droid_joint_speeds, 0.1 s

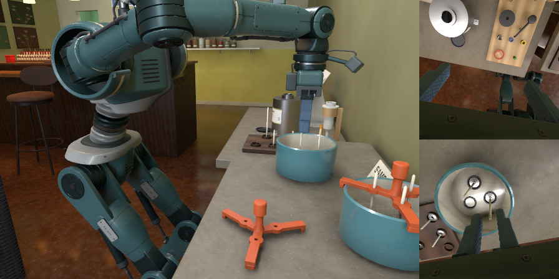R joints 108 30 -106 75 -73 87 -137, 550 -180 980, 0 1 -100, -1 -100 -1, 22. L joints -28 137 40 72 128 -104 14, 456 376 1193, 0 0 -100, 0 -100 0, 110. Torso joints 341. Base. Camera 513 -830 1148, -25 92 -31, 96 26 -1

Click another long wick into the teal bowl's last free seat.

[0.16, -0.17, 0.12, 0.03, 0.12, 0.17, 0.23, 0.80, 0.00, 0.01, 0.00, 0.00, 0.00, 0.00, 0.00, 0.00, 0.000, 0.000, 0.000, 0.00]
